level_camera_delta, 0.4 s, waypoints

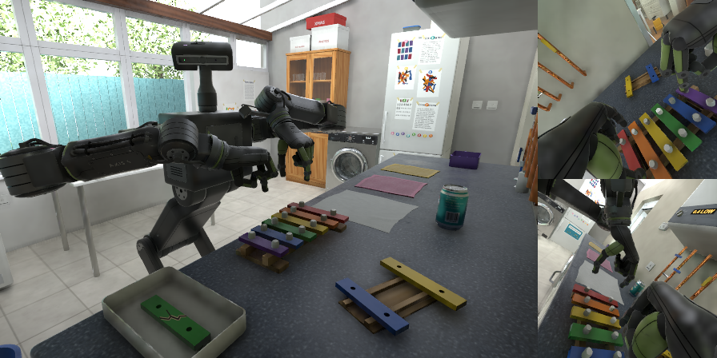R -11 200 626, 40 88 24, 76 -47 45, 0, tips 21 44 81, 17 48 124, 6 44 74, -10 40 66, -22 38 60. L 67 200 740, 4 100 -6, -66 8 75, 47, tips 15 -4 123, 15 -89 124, 6 -43 74, -10 -40 66, -21 -39 60. Base. Camera 352, 0 28 96, 100 0 0

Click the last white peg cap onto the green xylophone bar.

done
